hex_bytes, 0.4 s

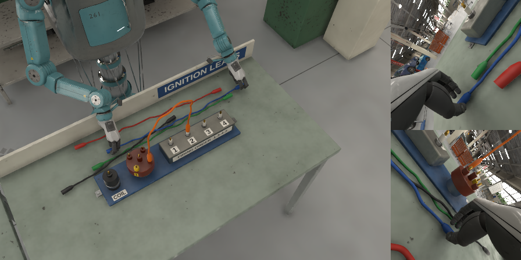R -328 1363 784, -18 97 -17, 50 -7 -87, 19, tips 15 30 125, 21 63 126, 4 65 125. L 233 1362 1135, 24 97 8, -55 7 84, 23, tips 15 -28 124, 21 -66 125, 4 -65 125. Base. Camera 1390, 1 84 54, 100 -2 0

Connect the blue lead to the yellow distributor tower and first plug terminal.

8507F18948077FE815FFF8038107F88017D17F980079880183780A8967FB7FB7F9FF98037C880380085C80180085B801800800800
